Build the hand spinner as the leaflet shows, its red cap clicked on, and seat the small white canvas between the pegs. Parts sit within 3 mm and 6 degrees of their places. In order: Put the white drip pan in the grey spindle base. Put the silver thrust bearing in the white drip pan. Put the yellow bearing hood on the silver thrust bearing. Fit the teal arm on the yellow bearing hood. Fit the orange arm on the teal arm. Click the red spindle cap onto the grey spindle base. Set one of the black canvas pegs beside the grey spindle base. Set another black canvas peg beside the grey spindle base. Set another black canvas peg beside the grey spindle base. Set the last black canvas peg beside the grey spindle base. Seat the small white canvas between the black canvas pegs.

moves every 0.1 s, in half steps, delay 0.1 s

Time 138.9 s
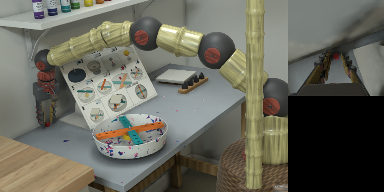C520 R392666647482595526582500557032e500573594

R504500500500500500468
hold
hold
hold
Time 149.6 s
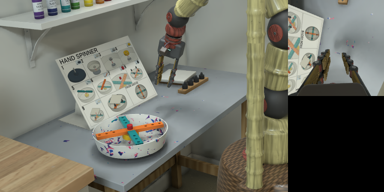C520 R513640669478595522584529454037e578522578

R545518598494548504500
R545520598489546500500
R543522597484544496500
R544526595479542492500
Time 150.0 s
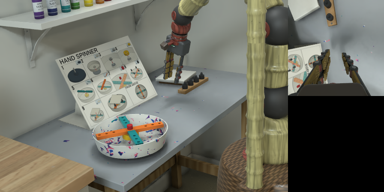C520 R522644690485597519563524426037e573527595

R544526593478540490500
R545530591477538487500
R541534586481532489500
R534540575486526491500
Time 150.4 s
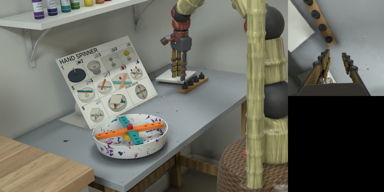C520 R531650710496600504541506409037e568538618

R527536555491518495500
R517528534495510496500
R511514517
R505506504
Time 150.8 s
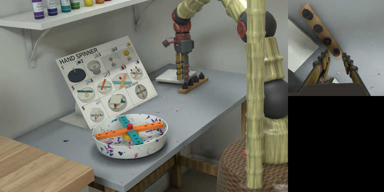C520 R535656718500600499533499406037e567545628

R502500501502502501500
hold
hold
R503520497
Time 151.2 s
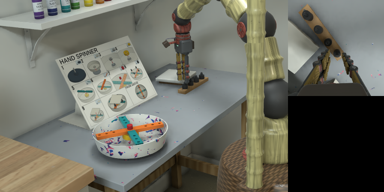C520 R535656718500600500532500405037e567545628

R505538493
R504544495
R503532499
R503518499
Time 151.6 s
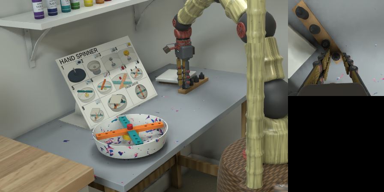C520 R535663718500600500532500405037e566548630

R503508499
hold
R503502499500498500463
hold
R503502499500500500500
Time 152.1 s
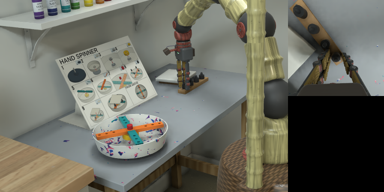C520 R535664718500600500532500405037e566548630

hold
hold
hold
hold
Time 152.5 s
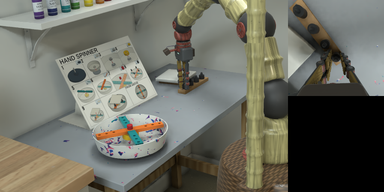C520 R535664717500600500533500405025e566548630

hold
hold
hold
hold
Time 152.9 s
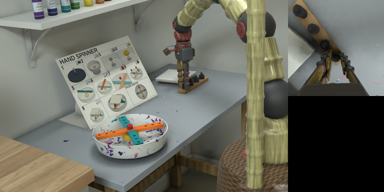C520 R535664717500600500533500405024e566548630

hold
R502486501
R503472499
R501462492502500501500
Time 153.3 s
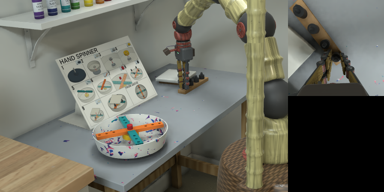C520 R535662718500600500533500405024e566547629

R496464482
R486466457505500504500
R476468432509500505500
R469468412514500509500
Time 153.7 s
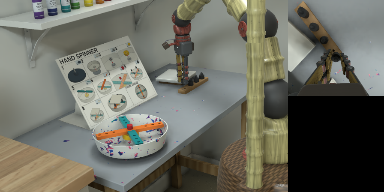C520 R533655711498600503532503405024e568538618

R465468404517500513500
R465470399518500515500
R465472399517500517500
R465474399513498518500
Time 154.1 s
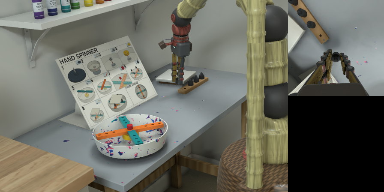C520 R525648690490598517531520407024e573527594

R465474398511498517500
R465476398504500512500
R464478397497500508500
R464480397492498504500
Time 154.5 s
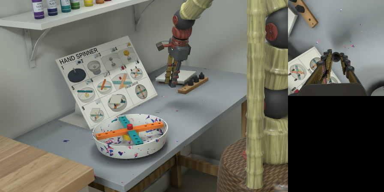C520 R517642668480595524529529409024e580522575

R464482395492498504500
R464482395492498505500
R462484394490498505500
R462486394490498505500
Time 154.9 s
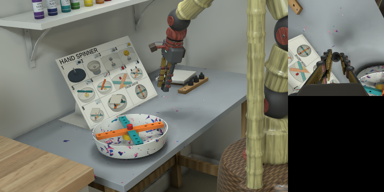C520 R509639645477595520529527408024e586519563

R462488394490498505500
R463488392490498505500
R463490392489498502500
R463496392486498497500
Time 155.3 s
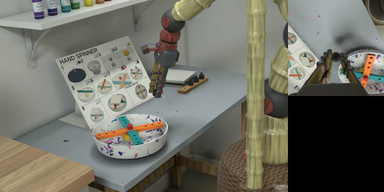C520 R501636622475596515529522407024e592519557

R463502392484498492500
R463508392484498486500
R463512392485498482500
R465516393486500480500
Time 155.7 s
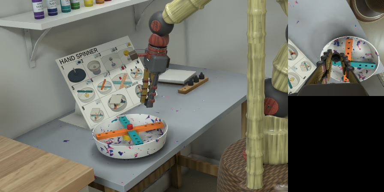C520 R494636602481598508531513406024e591518558

R465516393488500481500
R465522398492500482500
R466528407495500485500
R476532432496500492500
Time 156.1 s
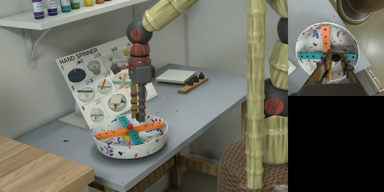C520 R486641577497600501532502405024e576519561

R487532459497500497500
R495520483
hold
Re493512502
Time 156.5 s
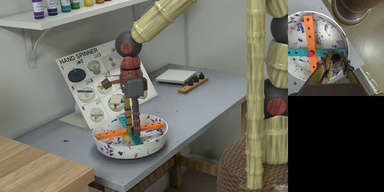C520 R483646570500600500532500405024e571520560

hold
hold
hold
hold
R506502502
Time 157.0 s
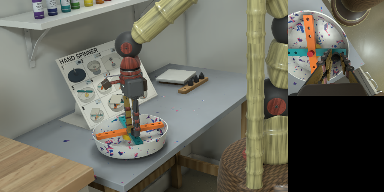C520 R483646570500600500532500405024e572521560

R509506503
R508508503
R504508501500498500500
R503510499502492501500
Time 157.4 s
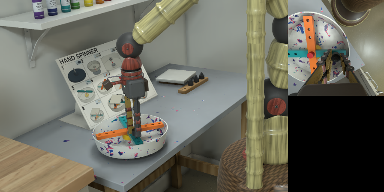C520 R484647570500600500532500405024e572521560

R503510499504482501500
R503510497506458500500
R503508497509434499500
R503506499507414498500
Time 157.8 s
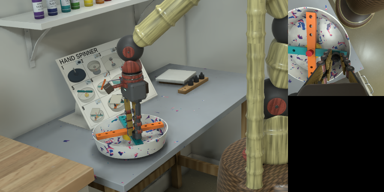C520 R484649570499600503553503415024e571521560

R504504500503400497500
R504504500502394494500
R504504500502392494500
R503504499502392494500
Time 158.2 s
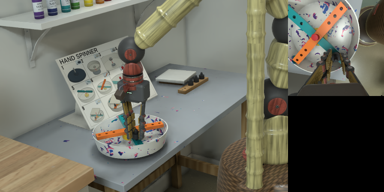C520 R484650570498600505596503473024e572521560

R503504499502392494500
R504506500503392492500
R504506500502392494500
R504504500500392494500
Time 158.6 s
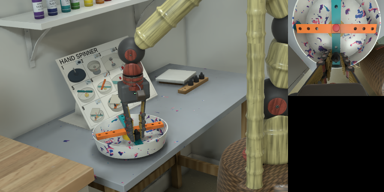C520 R484650570498600506586499551024e571521560

R504504500503392492500
R504506500503394492500
R504506500502394494500
R504506500502392494500
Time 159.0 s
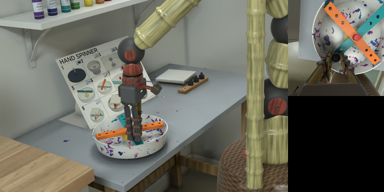C520 R484650570499600505533495594024e571521560

R503506499502392494500
R503506499502392494500
R504504500502392494500
R504504500502392494500
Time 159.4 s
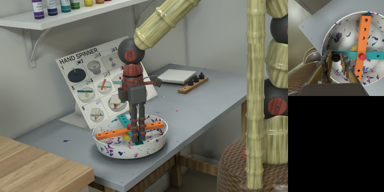C520 R484650570498600505446495584024e571520560

R502506501502392494500
R502506501502392494500
R502504501504392495500
R502504501504392495500
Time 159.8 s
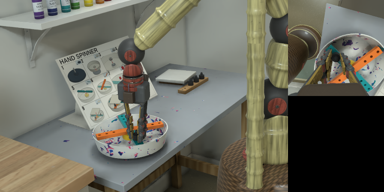C520 R484651570499600504402498519024e570520560

R502504501502392494500
R502506501502392494500
R502506501503392497500
R502504501503392497500
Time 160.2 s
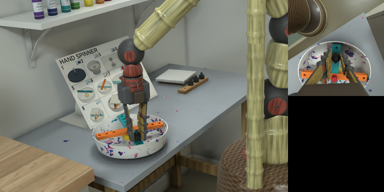C520 R484651570499600505418502443024e570520560

R502504501502398494500
R502504501501436496500
hold
hold
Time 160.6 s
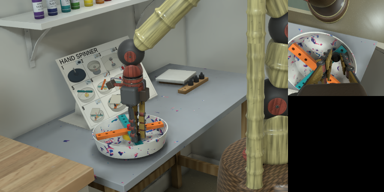C520 R484651570499600505464504407024e570520560

R502504501500500500500
hold
R502504501499508502500
R502504501499548504500
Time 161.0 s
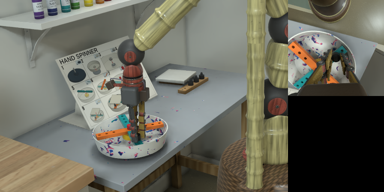C520 R484651570499600505464504407024e570520560

R502506501499590504500
R504506501498610506500
R504506501498616506500
R504506501496616505500
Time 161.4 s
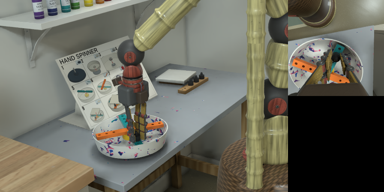C520 R484651570498600505422502437024e570520560

R504506501496616505500
R504506500497616508500
R504506500498608506500
R504506500497570503500
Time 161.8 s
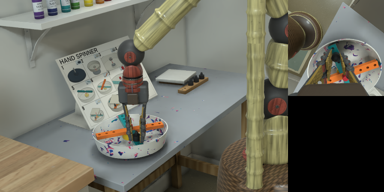C520 R484652570498600505401498516024e570520560

hold
hold
R504504500500504500500
hold
